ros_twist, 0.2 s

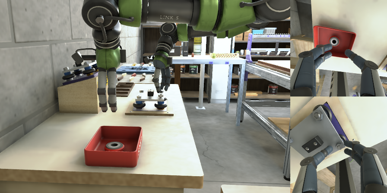R 576 -92 73, -1 0 -100, -16 -99 0, 28, tips 0 -24 146, 12 22 146, -12 21 146. L 563 366 125, 0 0 -100, 38 -93 0, 32, tips 0 25 145, 12 -25 146, -12 -25 147. Base. Camera 259 896 291, 36 -90 -24, -93 -37 0

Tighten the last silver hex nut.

right_twist: {linear: {x: -0.004, y: 0.022, z: 0.048}, angular: {x: 0.01, y: -0.02, z: 1.56}}
right_gripper: {position: 0.031}
right_thumb: {thumb_x: 0.000, thumb_y: 0.020, thumb_z: -0.007}
right_index: {index_x: 0.000, index_y: -0.024, index_z: 0.000}
right_middle: {middle_x: 0.000, middle_y: 0.000, middle_z: 0.000}
left_twist: {linear: {x: 0.001, y: -0.002, z: 0.000}, angular: {x: 0.00, y: 0.00, z: 0.00}}
left_gripper: {position: 0.032}
left_thumb: {thumb_x: 0.000, thumb_y: 0.000, thumb_z: 0.000}
left_index: {index_x: 0.000, index_y: 0.000, index_z: 0.000}
left_middle: {middle_x: 0.000, middle_y: 0.000, middle_z: 0.000}
cmd_vel: {linear: {x: 0.000, y: 0.000}, angular: {z: 0.00}}
